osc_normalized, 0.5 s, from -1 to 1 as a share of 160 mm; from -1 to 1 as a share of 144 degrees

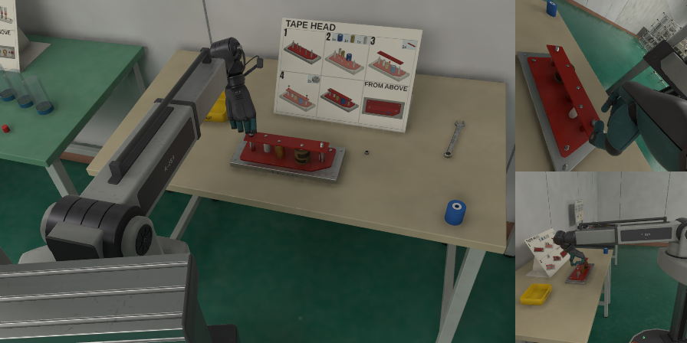R 600 -243 106, 5 -3 -100, -97 -22 -4, 5, tips 17 31 104, 18 65 105, 6 36 87, -9 31 78, -18 32 70. Base. Camera -508 -346 1058, 70 6 -71, -1 -100 -10

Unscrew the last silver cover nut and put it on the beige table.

[0.007, 0.014, -0.130, 0.000, -0.001, -0.003, 0.90, 0.000, 0.000, 0.000, 0.000, 0.000, 0.000, 0.000, 0.000, 0.000, 0.000, 0.000, 0.000, 0.000, 0.000, 0.000, 0.000, 0.000, 0.000]
